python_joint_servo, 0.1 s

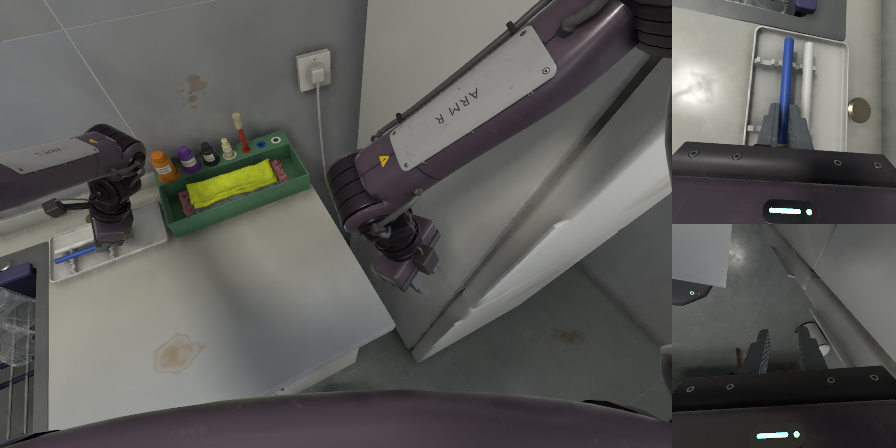R joints 121 3 -139 116 -64 21 -41, 363 -171 128, -8 -47 -88, 75 -61 26, 32. L joints 84 36 -126 52 -75 -11 49, 523 513 29, -13 57 -81, 90 41 14, 11. Torso joints 759. Base. Camera 128 -1 658, 56 -3 -83, -5 -100 0
right.servo_j([2.110, 0.045, -2.420, 2.023, -1.116, 0.358, -0.709])
right.gripper.move(0.032)
left.servo_j([1.459, 0.624, -2.198, 0.899, -1.305, -0.184, 0.854])
left.gripper.move(0.011)
torso.move(0.759)
base.move(0.000, 0.000, 0.000)

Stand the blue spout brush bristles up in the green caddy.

left.servo_j([1.480, 0.635, -2.193, 0.927, -1.325, -0.192, 0.861])
left.gripper.move(0.007)
base.move(0.000, 0.000, -0.001)
